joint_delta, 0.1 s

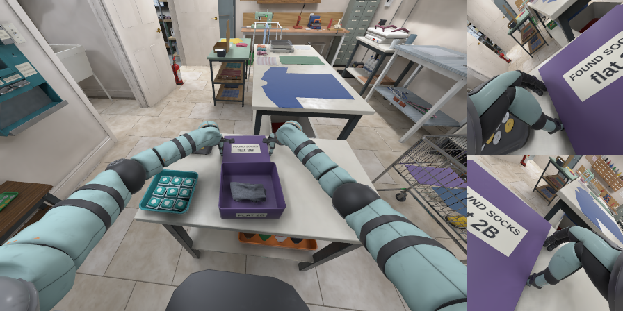R joints 62 17 -32 48 49 -66 49, 686 -107 14, -1 13 -99, 100 3 0, 60, tips 11 3 105, 17 76 105, 3 76 105. L joints 65 29 -57 61 56 -68 80, 665 124 13, 2 -13 -99, -99 -17 0, 60, tips 11 -3 104, 17 -76 105, 3 -76 105. Torso joints 276. Base. Head 6 41. Camera 126 9 544, 68 7 -73, 10 -100 -1

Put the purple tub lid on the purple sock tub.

R505504506518507475512501t502500500i501500500m500499500 L507506507515514480504501t501500500i501500500m500500500 B500500500
